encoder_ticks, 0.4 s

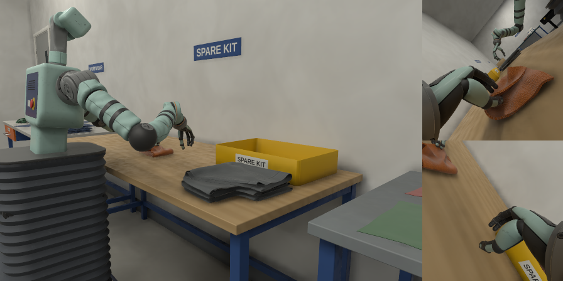R joints 24 55 -19 120 66 -76 44, 490 -244 107, 13 5 -99, 92 37 14, 37, tips 13 14 104, 17 64 105, 3 64 105. L joints 53 24 -5 30 140 -113 -66, 561 169 39, 0 -64 -76, -1 76 -64, 19, tips 12 -24 105, 18 -55 106, 3 -56 105. Torso joints 250. Base. Camera -288 -1369 349, 63 76 -16, 77 -63 0
2325,2675,1837,3408,2798,1185,2550,37,13,14,104,17,64,105,3,64,105,2652,2323,1988,2385,3638,762,1293,19,12,-24,105,18,-55,106,3,-56,105,250,0,0,2048

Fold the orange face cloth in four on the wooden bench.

2325,2675,1837,3408,2798,1185,2550,37,13,15,104,17,64,105,3,64,105,2571,2318,1985,2550,3595,857,1333,19,12,-23,105,18,-55,106,3,-56,105,249,0,0,2048
